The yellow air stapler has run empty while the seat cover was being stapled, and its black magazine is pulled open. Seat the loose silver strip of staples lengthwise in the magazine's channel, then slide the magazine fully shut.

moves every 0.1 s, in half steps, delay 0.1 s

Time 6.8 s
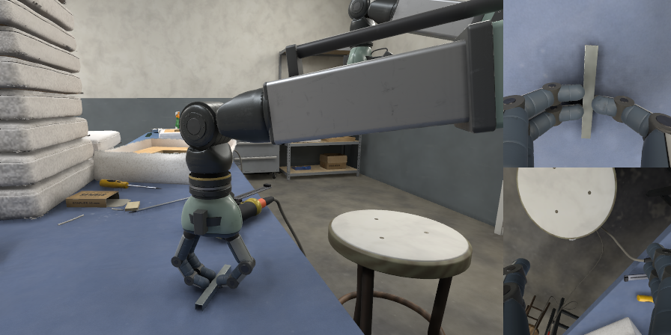C512 R575501467500600500434500425126t500425646i512574647m488574647e591448450 L486569357500600500595500470006t500513629i512489631m488489631e508504347

L500452510500502502500
L499426518
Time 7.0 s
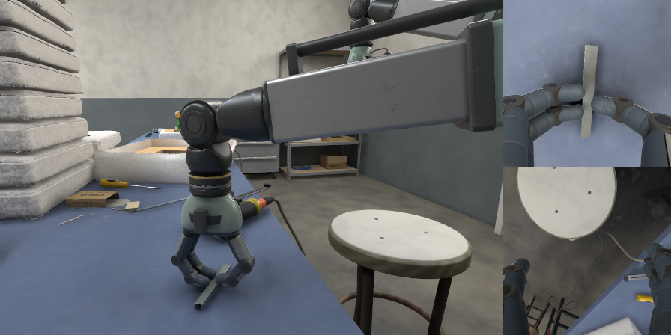C512 R575501467500600500434500425126t500425646i512574647m488574647e591448450 L486568357500600500595500470006t500513629i512490630m488490630e508503347

L498412540503506505500i500503499m500503499
L496414570505510509500
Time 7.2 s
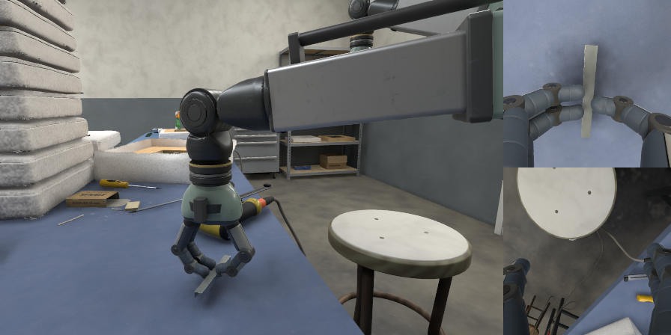C512 R575501467500600500434500425126t500425646i512574647m488574647e591448450 L486563359499600500595501469006t500512629i512490630m488490630e509499348

L497432603508516515500
L495458627509520520500
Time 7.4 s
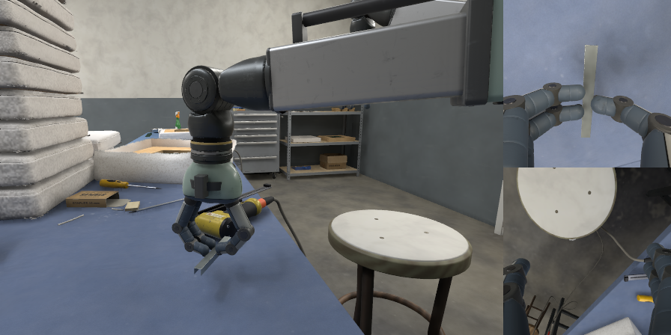C512 R575501467500600500434500425126t500425646i512574647m488574647e591448450 L485556363498600502595503468005t500513629i512490630m488490630e509493351

L496480637513524522500
L495492643513524522500
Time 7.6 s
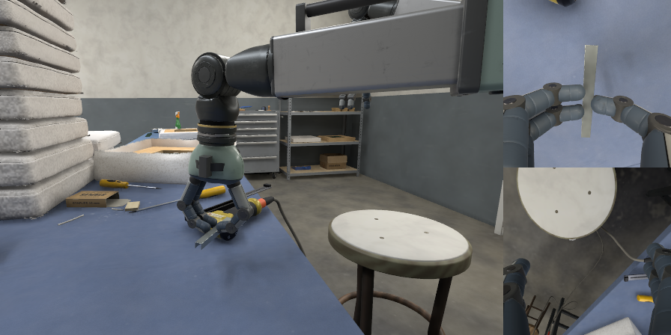C512 R575501467500600500434500425126t500425646i512574647m488574647e591448450 L485552373493600504592508463005t500513629i512490631m488490631e511490358

L495498643513526522500
L494498645513524522500
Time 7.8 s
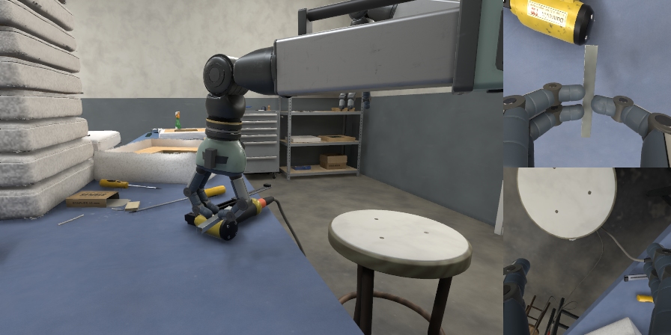C512 R575501467500600500434500425126t500425646i512574647m488574647e591448450 L484551384487599508589515457005t500513629i512490631m488490631e513490365

L494500645513526524500
L495500643514528526500
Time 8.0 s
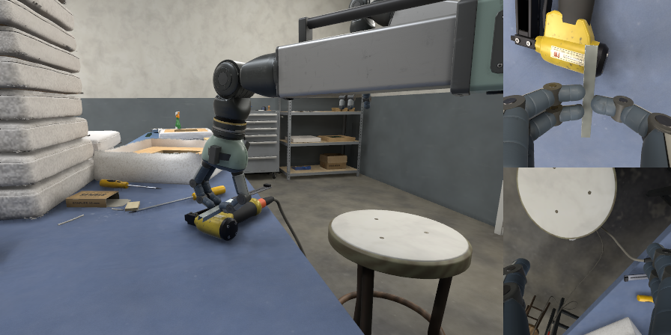C512 R575501467500600500434500425126t500425646i512574647m488574647e591448450 L484551396482598512585522451005t500513629i512490631m488490631e515490374

L496504637513524522500
L495508625510518516500
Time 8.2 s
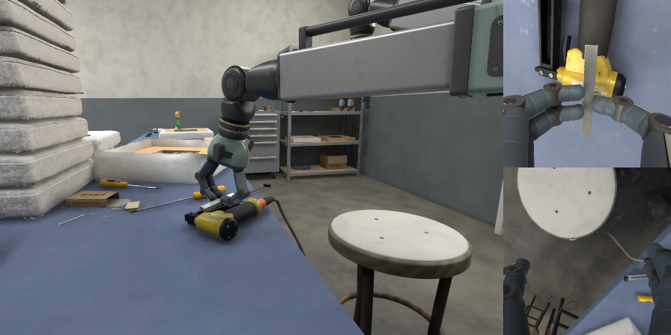C512 R575501467500600500434500425126t500425646i512574647m488574647e591448450 L483551408476596517579529446005t500513629i512490631m488490631e517492381

L494512608
L493514586503504505500
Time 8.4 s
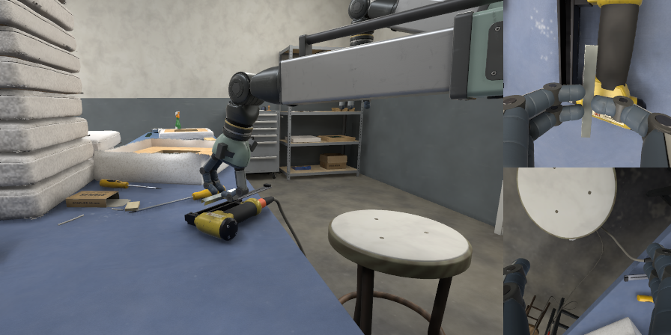C512 R575501467500600500434500425126t500425646i512574647m488574647e591448450 L482552419472594521574535442005t500513629i512490631m488490631e518493389

L495512560
Lt500496498
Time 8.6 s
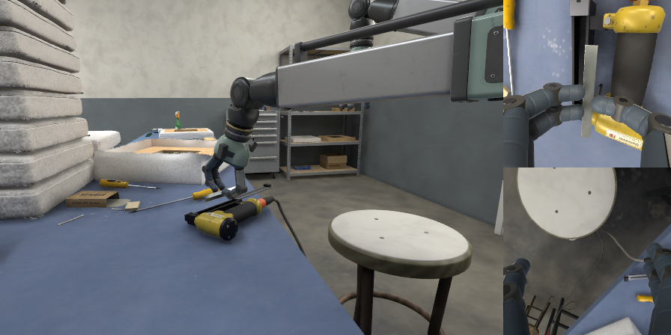C512 R575501467500600500434500425126t500425646i512574647m488574647e591448450 L482553427471593523572537442005t500513629i512490631m488490631e517494395

hold
L500498502
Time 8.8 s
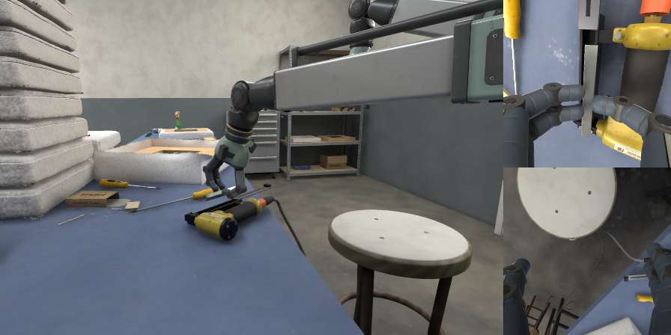C512 R575501467500600500434500425126t500425646i512574647m488574647e591448450 L482554431471593523572537442005t500512629i512490631m488490631e517495399

hold
hold
L493510503
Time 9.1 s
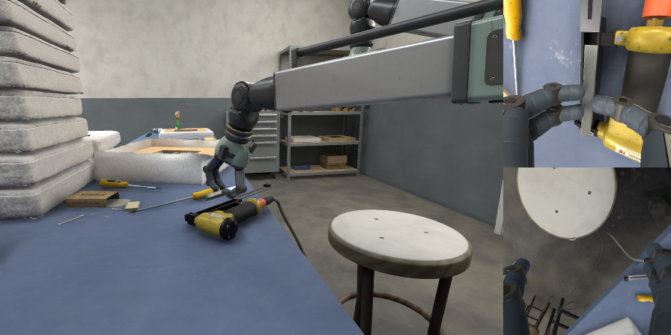C512 R575501467500600500434500425126t500425646i512574647m488574647e591448450 L481554431471593523572537442005t500512629i512490631m488490631e517495399

L489522504
L487532508500500498500
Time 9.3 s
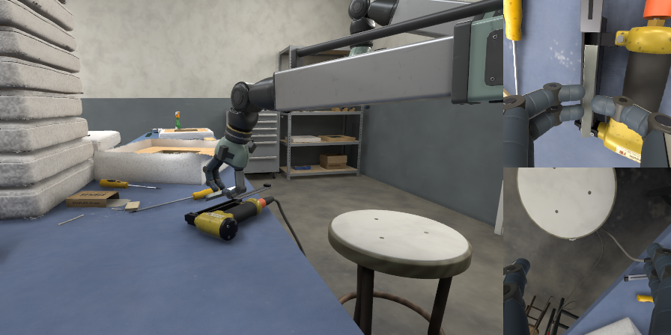C512 R575501467500600500434500425126t500425646i512574647m488574647e591448450 L481555431471593523572537442005t500512629i512490631m488490631e517496399

L489534506
L491532507
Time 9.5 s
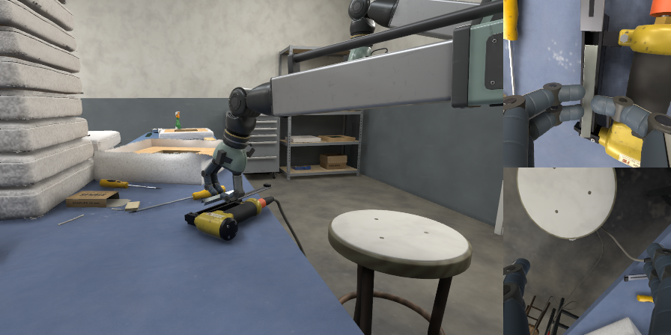C512 R575501467500600500434500425126t500425646i512574647m488574647e591448450 L480558432471593523572537442005t500512629i512490631m488490631e515498400

L493526503
L496516501
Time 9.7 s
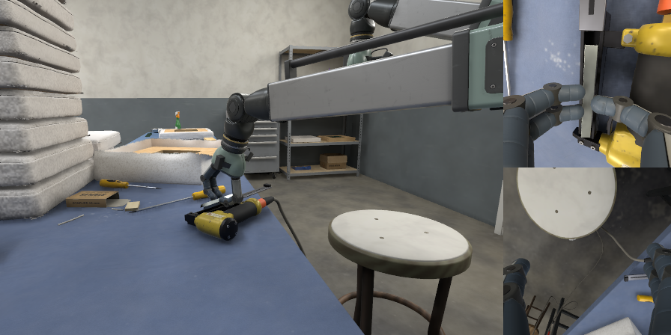C512 R575501467500600500434500425126t500425646i512574647m488574647e591448450 L479560433472593523572537442005t500512629i512490631m488490631e514500401

hold
hold
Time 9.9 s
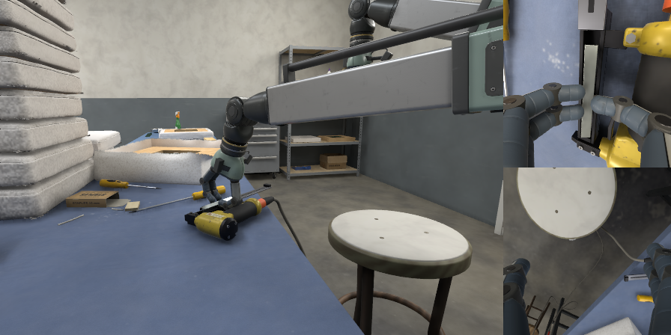C512 R575501467500600500434500425126t500425646i512574647m488574647e591448450 L479562433472593523572537442005t500512629i512490631m488490631e514502401

Lt500497498i500502499m500502499
L500500500t500499500i500501500m500501500
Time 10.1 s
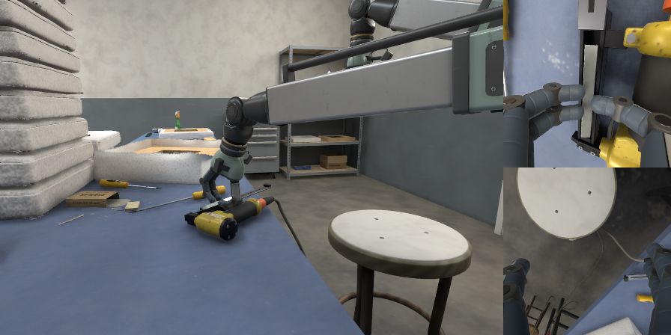C512 R575501467500600500434500425126t500425646i512574647m488574647e591448450 L479562433472593523573537442005t500512629i512490631m488490631e514502401

Lt500501500i500499500m500499500
Lt500504500i500497500m500497500
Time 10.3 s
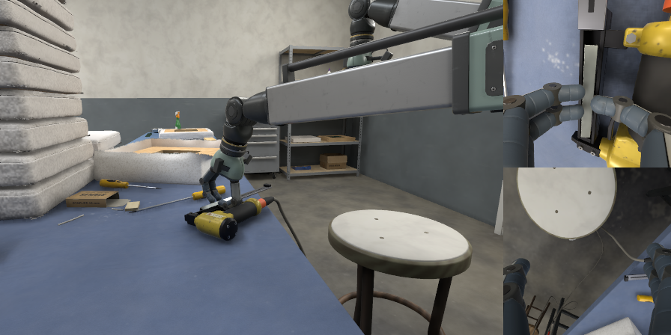C512 R575501467500600500434500425126t500425646i512574647m488574647e591448450 L479562433472593523573536442005t500512629i512490631m488490631e514502401

Li500496500m500496500
hold
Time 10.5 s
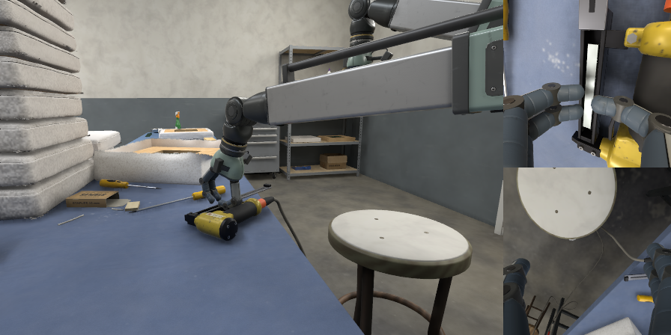C512 R575501467500600500434500425126t500425646i512574647m488574647e591448450 L479562433472593523573536442008t500513629i512488631m488488631e513502401

hold
Lt500503501
L504496499t500504501
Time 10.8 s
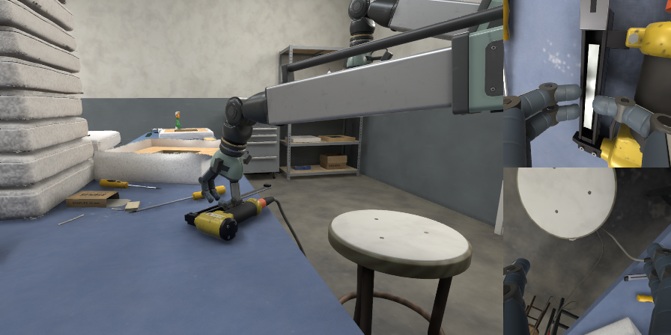C512 R575501467500600500434500425126t500425646i512574647m488574647e591448450 L479562433472593523572536442011t500514628i512486631m488486631e513502401

L510482503
L519466509502496500500
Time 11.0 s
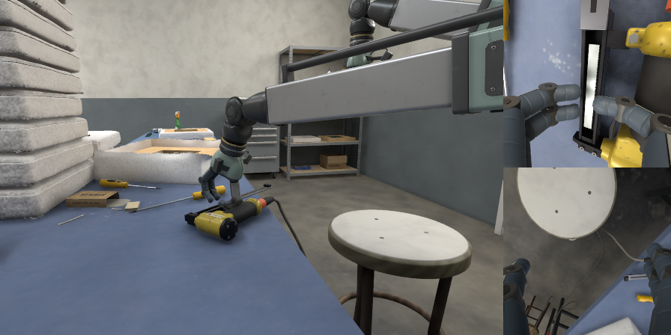C512 R575501467500600500434500425126t500425646i512574647m488574647e591448450 L479562433472593523573536442012t500515628i512486631m488486631e513502401

L525458520508486499500t500503502
L528460528515470496500t500499501
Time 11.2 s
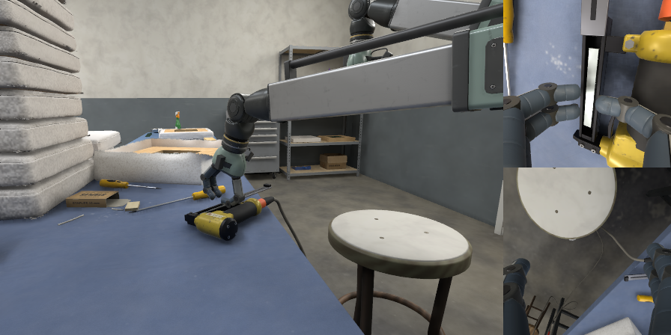C512 R575501467500600500434500425126t500425646i512574647m488574647e591448450 L480559434472593523573537443014t500517629i512486631m488486631e514500402

L529474535522454491500t500498500
L531484539528440488500
